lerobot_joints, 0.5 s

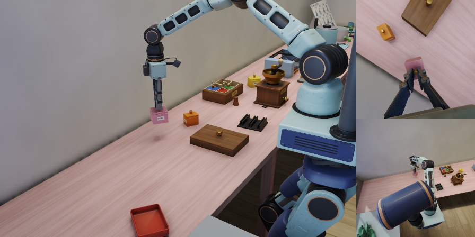R joints 18 54 34 75 -31 60 -27, 633 20 931, 0 0 -100, -74 68 0, 12. Torso joints 399. Base. Camera -163 1113 1504, 49 -76 -43, -85 -53 -3
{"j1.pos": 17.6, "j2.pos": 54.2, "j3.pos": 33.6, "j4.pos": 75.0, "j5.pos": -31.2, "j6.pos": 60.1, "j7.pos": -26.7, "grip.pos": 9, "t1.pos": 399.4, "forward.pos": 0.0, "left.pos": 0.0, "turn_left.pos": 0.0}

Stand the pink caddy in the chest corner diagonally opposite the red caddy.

{"j1.pos": 17.6, "j2.pos": 54.2, "j3.pos": 33.7, "j4.pos": 75.1, "j5.pos": -31.2, "j6.pos": 60.0, "j7.pos": -26.7, "grip.pos": 0, "t1.pos": 399.4, "forward.pos": -64.3, "left.pos": -78.3, "turn_left.pos": 0.4}
